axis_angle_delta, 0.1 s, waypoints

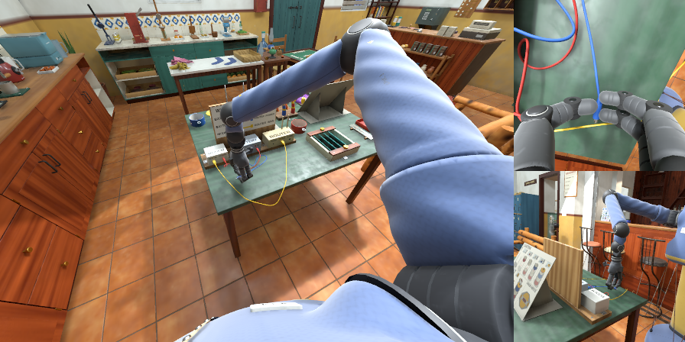R 739 -89 40, -2 -3 -100, -91 -41 3, 1, tips 0 -14 158, 15 9 159, -15 10 160. Base. Camera 137 -23 708, 67 -17 -72, -24 -97 0

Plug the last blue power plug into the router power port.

position: -1.0 -4.1 1.5; rotation: -0.16 -0.03 -0.99 13.2; gripper: 0.0; thumb: 0.0 1.4 -0.9; index: 0.0 -1.2 -0.7; middle: 0.0 -1.2 -0.7
base: 0.0 0.0 0.1
